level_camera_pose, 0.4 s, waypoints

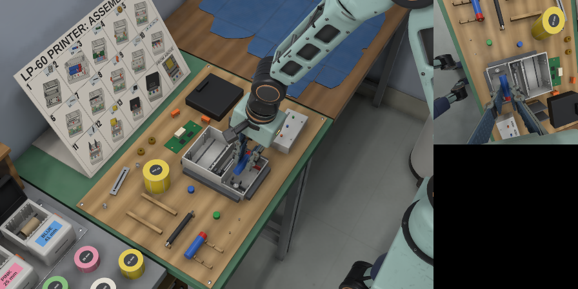R 65 1020 743, -13 99 8, -83 -15 54, 17. Base. Camera 1093, 0 79 61, 100 0 0
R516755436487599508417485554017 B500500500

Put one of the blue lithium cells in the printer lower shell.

R516757436487599508417485554012
